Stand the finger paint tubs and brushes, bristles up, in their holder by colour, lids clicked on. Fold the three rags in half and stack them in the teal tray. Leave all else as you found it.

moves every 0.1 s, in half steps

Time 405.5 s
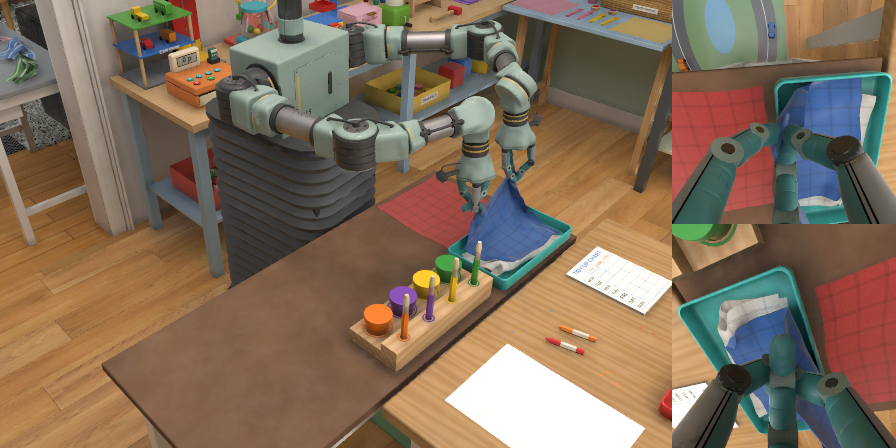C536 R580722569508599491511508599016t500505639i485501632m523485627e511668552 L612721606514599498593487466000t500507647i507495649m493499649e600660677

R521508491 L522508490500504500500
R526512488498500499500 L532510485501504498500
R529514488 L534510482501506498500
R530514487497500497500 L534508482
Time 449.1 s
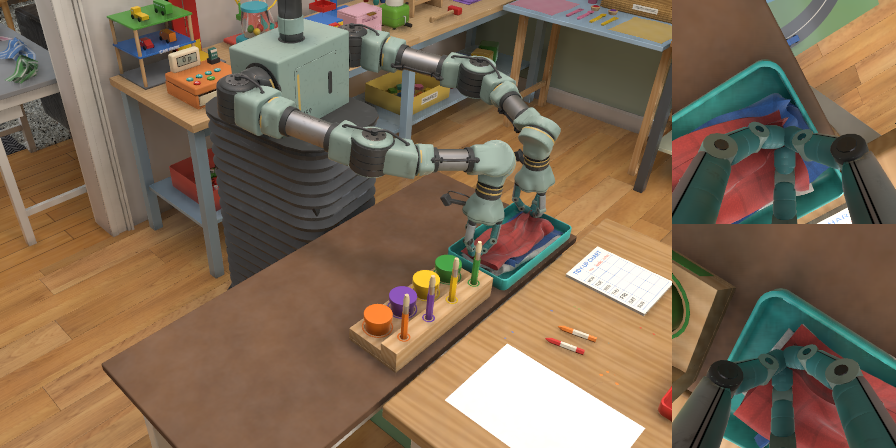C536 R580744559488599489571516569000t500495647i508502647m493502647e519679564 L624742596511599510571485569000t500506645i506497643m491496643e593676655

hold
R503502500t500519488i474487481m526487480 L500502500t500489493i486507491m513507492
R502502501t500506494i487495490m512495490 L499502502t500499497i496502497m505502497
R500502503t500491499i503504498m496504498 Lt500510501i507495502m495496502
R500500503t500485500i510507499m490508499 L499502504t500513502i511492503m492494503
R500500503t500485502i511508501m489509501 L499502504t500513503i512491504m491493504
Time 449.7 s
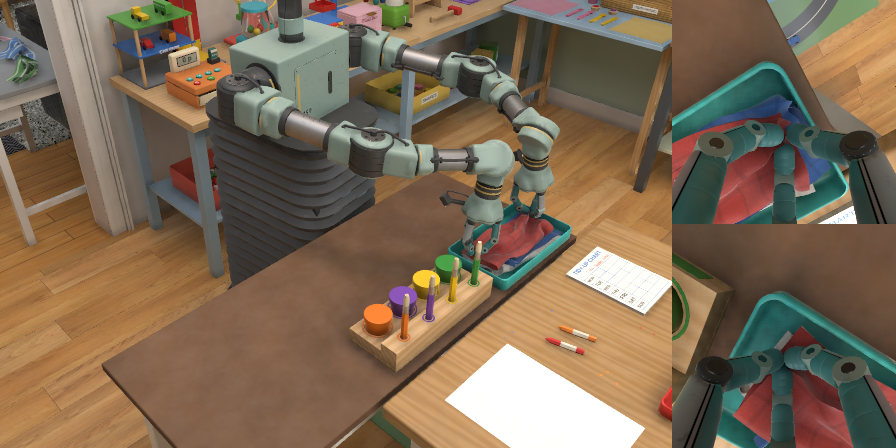C536 R580744559488599489571516569007t500488645i510505645m490505645e519679564 L623742596511599510571485569011t500514645i511494645m488493645e593676656

R500500503t500492501m492506501 L499502504t500506501i507495502m494496502
R500500503i503502501m497502501 L499500504i503499501m498499501
R500500503
R500500503 L499500504
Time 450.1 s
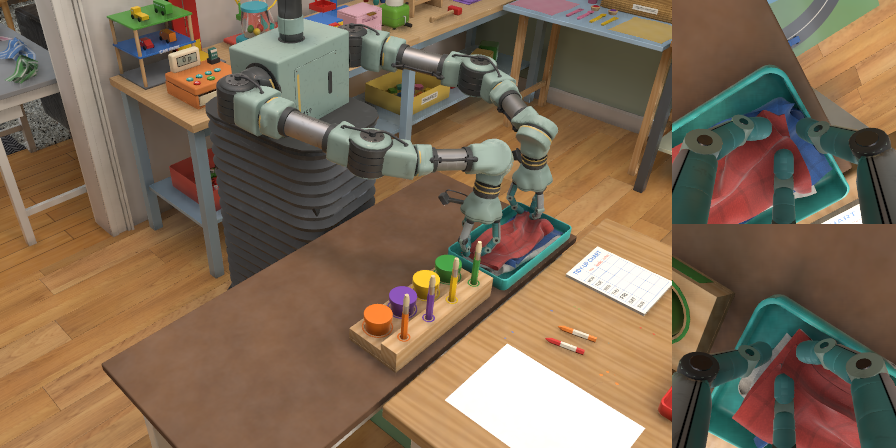C536 R579744559488599489571516569025t500480646i518510647m482511647e518679563 L622742596511599510571485569025t500520646i518490647m483490647e594676657

R502502504 Li499500500
R502502504 L499502502
hold
hold
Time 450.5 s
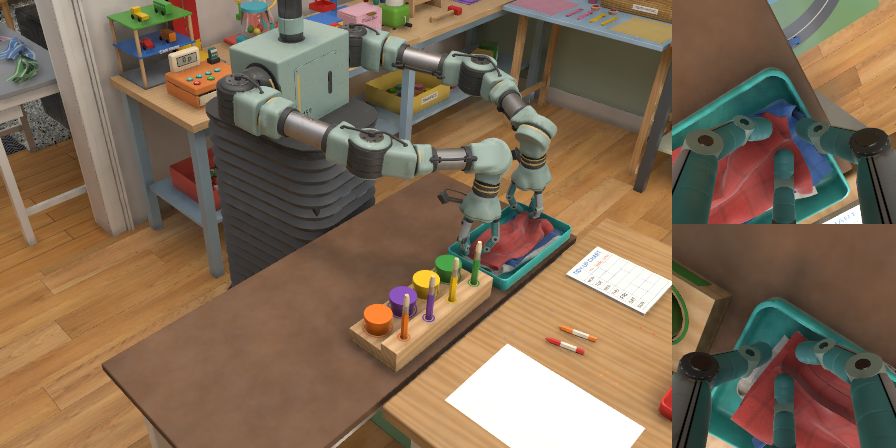C536 R579744560488599489571516569024t500480646i518510647m482510647e518679562 L622741597511599510571485569024t500520646i517490647m483490647e594676657

hold
R503490500t500496500i504502500m496502500 L503492500t500504501i504498500m496498500
R503478500501500498500t500494500i505503500m495503500 L502482501499500502500t500506501i505497500m495497500
R503466500 L502472501t500505500
R503464500503500497500 L500468500497500503500
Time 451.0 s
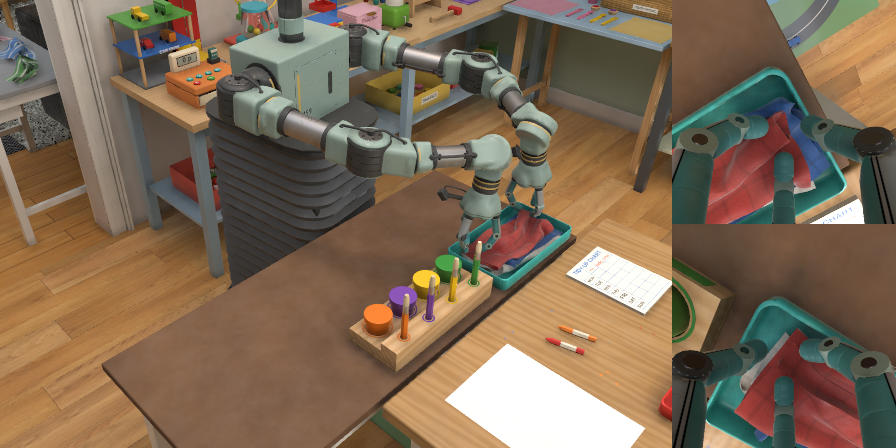C536 R579741560489599490571515569034t500475646i522512647m479513647e517677561 L622739597511599510571485569033t500525647i521488647m479488647e595674658

R503462500504500495500 L500466500496500505500
R506462500505500494500 L500466500493500508500i501500500
R506462500507500492500 L500466500493500508500
R506464500508500494500 L500466500493500508500
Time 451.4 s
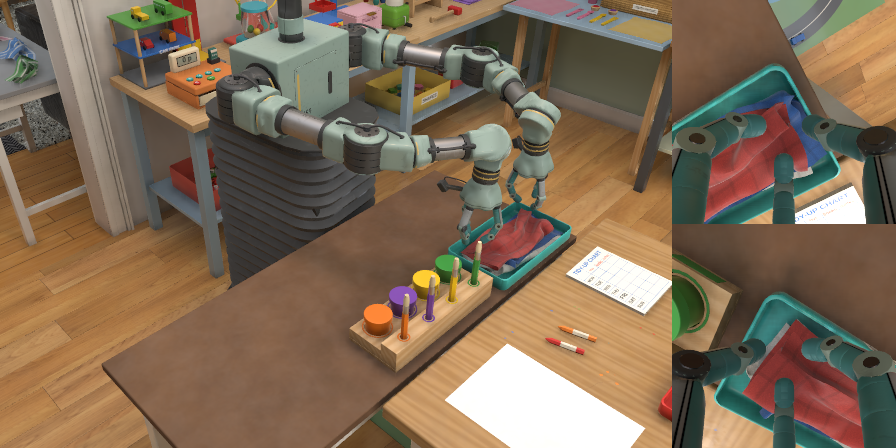C536 R579734560493599492571511569036t500474646i523513647m478513647e516674558 L621733597508599507572490569035t500526646i522487647m478487647e595671660

R506466500508500494500 L498468499493500508500
R506470500507500495500 L500474500495500506500
R506482500 L500484500
R504492498
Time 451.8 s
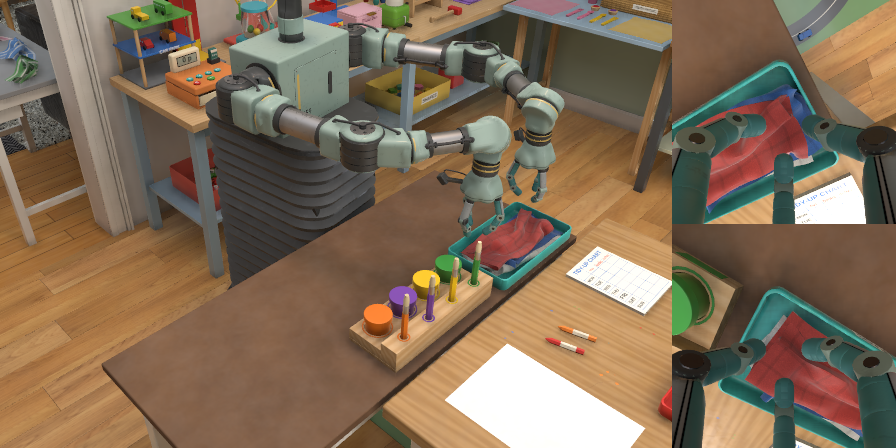C536 R579729560496600496572506569036t500474646i523513647m478513647e514671556 L620728597505600504572494569036t500526646i523487647m478487647e596669661

hold
hold
L503502500499500502500
hold
hold
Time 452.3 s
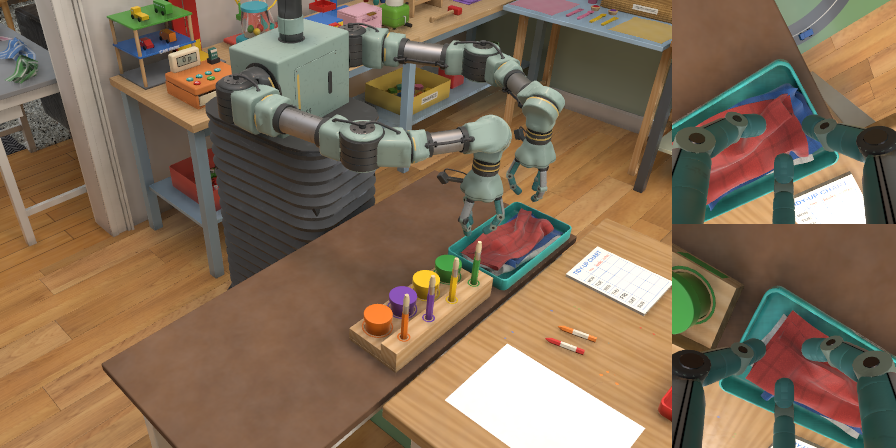C536 R579728560496600497572505569036t500474646i523513647m478513647e514671556 L620727597504600503572495569036t500526646i523487647m478487647e596668661

R512504505498506496500t500496500i504502500m496502500 L497494513t500504500i503498500m496498500
R519506509498512493500t500487500i511507500m489506500 L493484526499500502500t500512500i511494500m489494500
R529508515495518490500t500484500i514508500m486508500 L486470543497500503500t500520500i517490500m482490500
R535508517495520488500i511507500 L482462551496500505500t500525500i522487500m478487500
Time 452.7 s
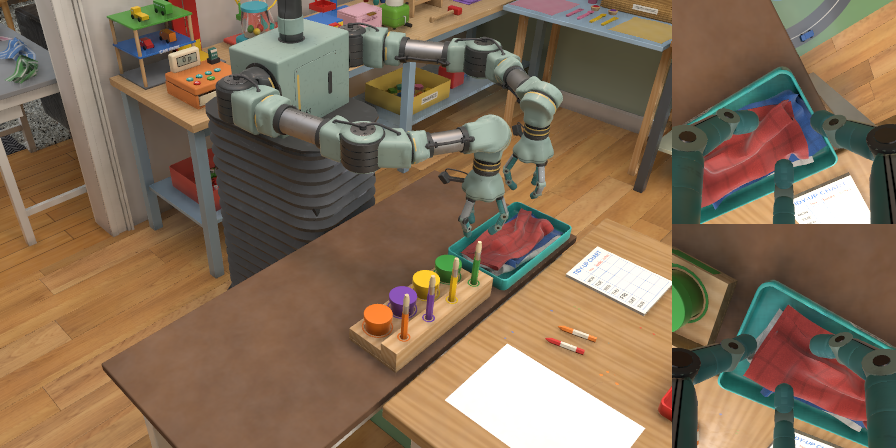C536 R582729561499600496576504565056t500463647i531518647m469518647e515672557 L619725600503600503572496569057t500537647i531482647m469482647e598667666

R540508519493522486500 L477456557496500505500t500521500i519489500m481489500
R540508519493524486500 L476458558498500506500m488493499
R540508519493526486500 L473462559498500506500
R540510519493526486500 L472466560
